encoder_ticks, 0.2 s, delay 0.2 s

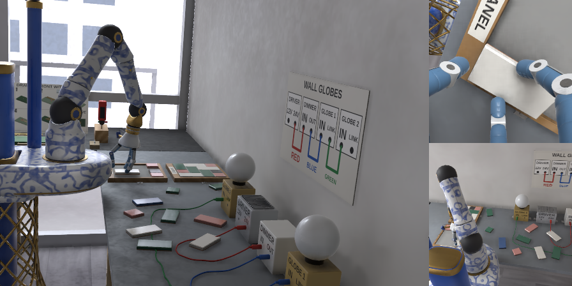R joints -42 31 -4 128 16 31 24, 292 218 57, -19 -1 -98, 98 0 -19, 54, tips 0 -45 147, 27 12 150, -28 12 150. Torso joints 581. Base. Camera 114 -1829 638, 26 94 -22, 97 -25 8
1569,2400,1999,3502,2231,2406,2320,54,0,-45,147,27,12,150,-28,12,150,581,0,0,2048

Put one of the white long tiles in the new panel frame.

1574,2424,2005,3502,2236,2384,2314,39,0,-46,147,13,10,146,-15,11,147,581,0,0,2048
